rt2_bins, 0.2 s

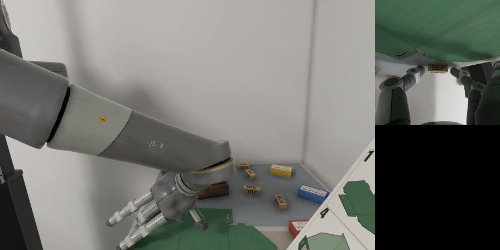R 427 31 25, -55 43 -72, -64 -77 3, 62, tips 0 -43 176, 30 125 156, 0 42 179, -30 125 156. Base. Camera 582 -465 392, -11 96 -24, 99 10 -6

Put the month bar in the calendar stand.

0 127 129 133 118 115 128 150 128 128 128 128 128 128 128 127 128 128 128 128 128 128 128
